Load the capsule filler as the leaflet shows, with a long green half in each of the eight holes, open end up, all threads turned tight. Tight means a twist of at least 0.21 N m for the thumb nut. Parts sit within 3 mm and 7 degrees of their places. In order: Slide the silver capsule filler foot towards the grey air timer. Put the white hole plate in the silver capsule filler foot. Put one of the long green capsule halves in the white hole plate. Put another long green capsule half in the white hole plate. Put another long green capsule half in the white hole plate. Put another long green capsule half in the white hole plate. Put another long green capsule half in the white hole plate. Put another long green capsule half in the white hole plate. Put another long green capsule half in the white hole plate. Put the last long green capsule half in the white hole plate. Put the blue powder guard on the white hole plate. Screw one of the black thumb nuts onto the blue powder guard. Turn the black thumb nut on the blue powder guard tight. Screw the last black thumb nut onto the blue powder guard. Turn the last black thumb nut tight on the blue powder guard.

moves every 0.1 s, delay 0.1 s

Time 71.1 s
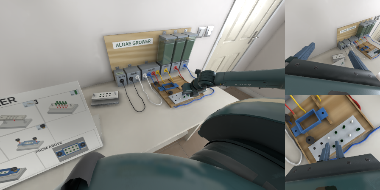C543 R572604363500586551600500500017e621526288 L421490299506535593595527484110e372526223 E474543

R500512499
R500507499
hold
R500500500
R500500500500500500497
hold
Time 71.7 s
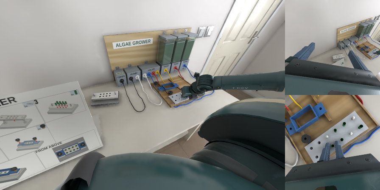C543 R572607362500586551600500500017e621527289 L421490299506535593595527484110e372526224 E474543

R500500500500500500497
hold
R500500500500500500497
hold
hold
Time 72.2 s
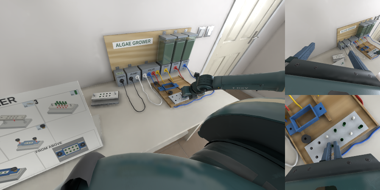C543 R572607362500586551600500500008e621527289 L421490299506535593595527484110e372526223 E474543

hold
hold
R500500500500500500496
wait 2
R500491501500500500509
R500482501
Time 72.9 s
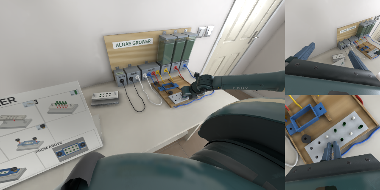C543 R572607362500586551600500500008e621527288 L421490299506535593595527484110e372526223 E474543

R499476500e503495492
R498475500e503495492
R493476501500499500500
R484480501500498500500
R468486501500496500500
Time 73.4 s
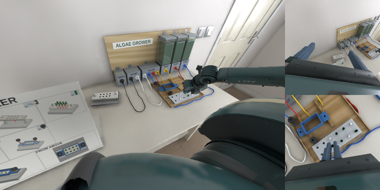C543 R570594363499586551600500501008e621526286 L421491299506535593595527484110e372526223 E474543

R453492502500494500500
R442495503500492500500
R435496503500491500500
R432496502501491500500
R431497502501491500500
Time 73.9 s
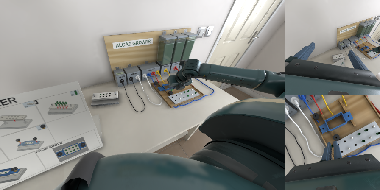C543 R540590364493586550599500515008e609550306 L421491299506535593595527484110e372526223 E474543

R430498502500491501500
R430499502500491501500
R429499501500490500500e441519531
R430500501500490500500
R431501501501491501500
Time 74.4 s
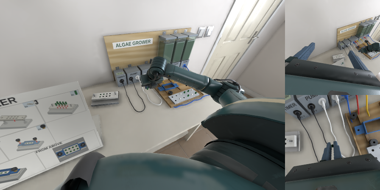C543 R502589366484586548595500532008e577565325 L421490299506535593595527484110e372526223 E474543

R431502501501491501500
R430503501500491500500
R431504501500490500500
R433504501500490501500
R436505502500491501500
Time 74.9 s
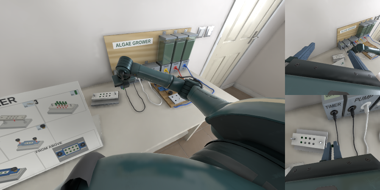C543 R465590367477586545588499548008e545566330 L421490299506535593595527484110e372526223 E474543

R447506502500493501500
R460507501501494501500
R478512500
R491515500500499501500
R498511501
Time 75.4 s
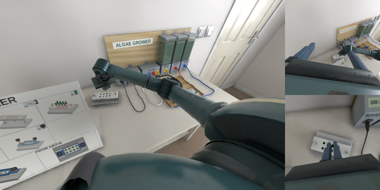C543 R443595367472586543583499556008e529565328 L421490299506535593595527484110e372526223 E474543

R500504501
hold
hold
hold
R501504499
R502507499
